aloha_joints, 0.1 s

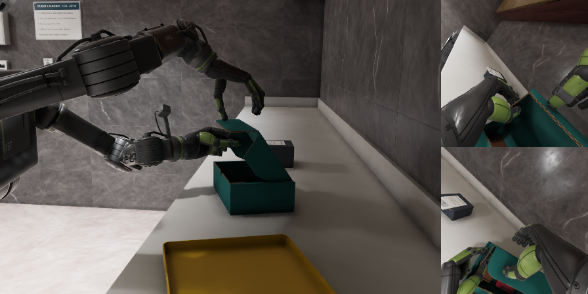R joints 106 8 -85 76 61 -77 67, 601 56 199, 20 7 -98, 98 9 20, 60, tips 15 10 124, 21 84 125, 4 84 125, -12 85 122, -27 86 109. L joints 52 22 -67 106 -35 -94 153, 602 104 117, 96 -25 -11, -26 -95 -19, 0, tips 15 -39 124, 23 -54 125, 6 -52 125, -10 -43 56, -22 -42 50. Torso joints 288. Base. Camera 473 -983 319, 8 98 -19, 100 -8 1
[0.912, 0.391, -1.165, 1.856, -0.605, -1.638, 2.663, 0.00, 0.015, -0.039, 0.124, 0.023, -0.054, 0.125, 0.006, -0.052, 0.125, -0.010, -0.043, 0.056, -0.022, -0.042, 0.050, 1.848, 0.145, -1.479, 1.329, 1.061, -1.341, 1.161, 0.62, 0.015, 0.010, 0.124, 0.021, 0.084, 0.125, 0.004, 0.084, 0.125, -0.012, 0.085, 0.122, -0.027, 0.086, 0.109, 0.288, 0.000, 0.000, 0.000]

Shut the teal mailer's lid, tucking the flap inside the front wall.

[0.910, 0.393, -1.167, 1.851, -0.596, -1.631, 2.659, 0.02, 0.015, -0.037, 0.124, 0.023, -0.056, 0.125, 0.006, -0.054, 0.125, -0.010, -0.043, 0.056, -0.022, -0.042, 0.050, 1.845, 0.147, -1.481, 1.330, 1.059, -1.338, 1.160, 0.62, 0.015, 0.010, 0.124, 0.021, 0.084, 0.125, 0.004, 0.084, 0.125, -0.012, 0.085, 0.122, -0.027, 0.086, 0.110, 0.288, 0.000, 0.000, 0.000]
